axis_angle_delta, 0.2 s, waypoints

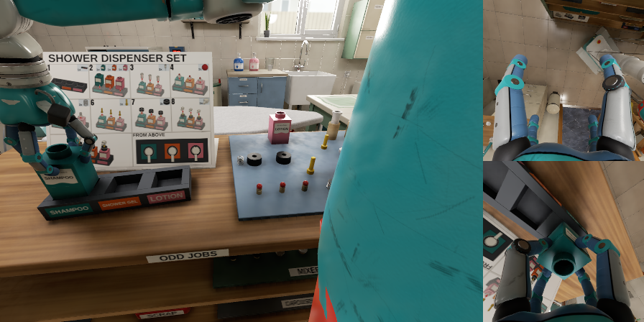R 544 -156 110, 14 0 -99, 71 70 10, 50, tips 0 -32 123, 32 0 123, 0 32 123, -31 0 123. L 436 285 323, 0 0 -100, 0 -100 0, 126, tips 0 73 123, 73 0 123, 0 -73 123, -73 0 123. Base. Head -58 31. Camera 124 -76 279, 45 -73 -52, -85 -53 0

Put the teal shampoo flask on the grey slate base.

right position: 0.2 0.0 -0.2; rotation: -0.09 1.00 0.00 3.4; gripper: 3.5; thumb: 0.0 1.8 -0.6; index: -2.5 0.0 -1.0; middle: 0.0 -2.5 -1.0; ring: 2.4 0.0 -1.0
left position: 0.0 0.0 0.0; rotation: 0.17 -0.99 -0.03 0.1
